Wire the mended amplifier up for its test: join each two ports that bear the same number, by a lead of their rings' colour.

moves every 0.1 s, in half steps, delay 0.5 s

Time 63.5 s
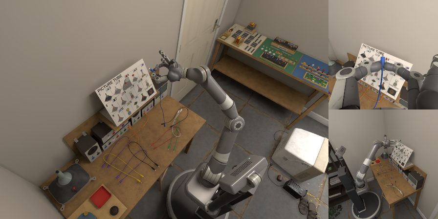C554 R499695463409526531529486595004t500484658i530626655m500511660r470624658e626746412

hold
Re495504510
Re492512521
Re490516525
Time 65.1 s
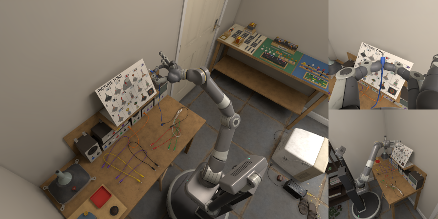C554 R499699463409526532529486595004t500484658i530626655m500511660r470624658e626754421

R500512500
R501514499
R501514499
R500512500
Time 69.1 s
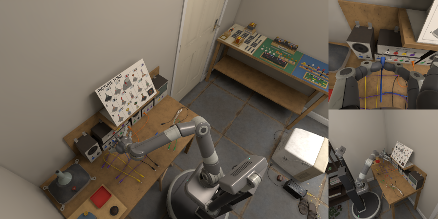C554 R436805399439562550561496579004t500484658i530626655m500511660r470624658e569745401

R449572471492502494500e433558489
R447572472492502494500
R447572475492502494500
R447570481492500494500
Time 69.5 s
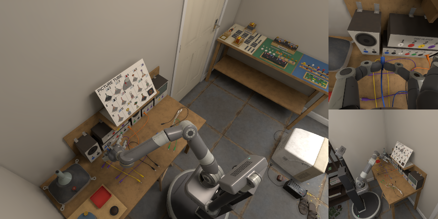C554 R426821391445569548564498577004t500484658i530626655m500511660r470624658e552754399

R448564491493500495500
R459550500496500498500
R474532505
R487514507
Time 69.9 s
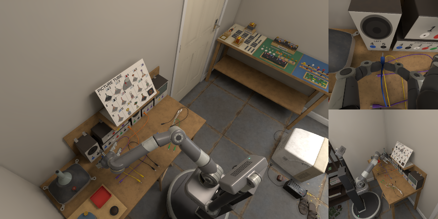C554 R415838384451575545566499575004t500484658i530626655m500511660r470624658e536768395

R494504505
hold
hold
hold
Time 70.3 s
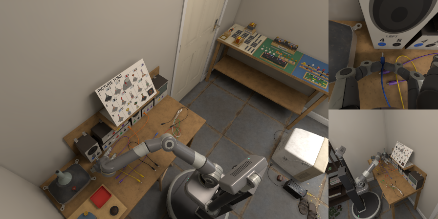C554 R404853381455579541567499575004t500484658i530626655m500511660r470624658e525780390

hold
hold
hold
R497498503
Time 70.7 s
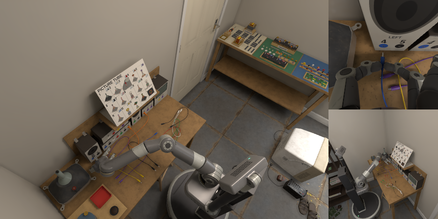C554 R402855382454579541567500575004t500484658i530626655m500511660r470624658e524782390

R493498507
R491500508
R491500508499498501500
R493498510
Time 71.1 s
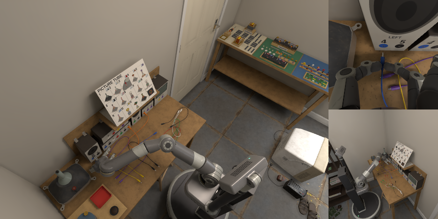C554 R402855382454579541566500575004t500484658i530626655m500511660r470624658e524782390

R493498510
R491500508
R491500508
R493498507
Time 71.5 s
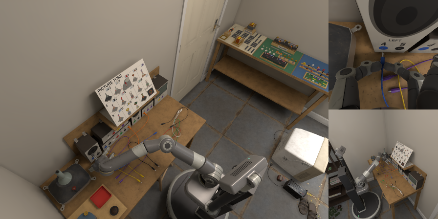C554 R401854383454579541566500575004t500484658i530626655m500511660r470624658e524783390

R494498503
R497500503
Re498506504
hold
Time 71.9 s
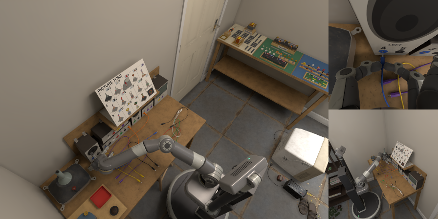C554 R399854386453579540566501575004t500484658i530626655m500511660r470624658e523784390

hold
R495498507
R492500512
R492500515
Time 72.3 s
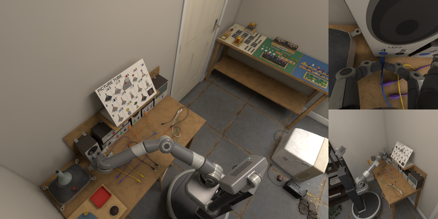C554 R398854386453579540566501575004t500484658i530626655m500511660r470624658e523785390

R494500514
hold
R495500513
hold
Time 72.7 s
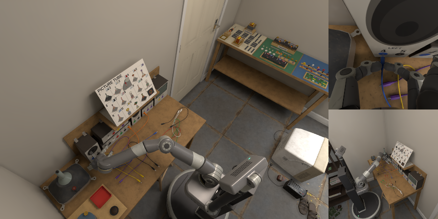C554 R397854387453579540566501575004t500484658i530626655m500511660r470624658e523786390

hold
R494500514
hold
R494500517
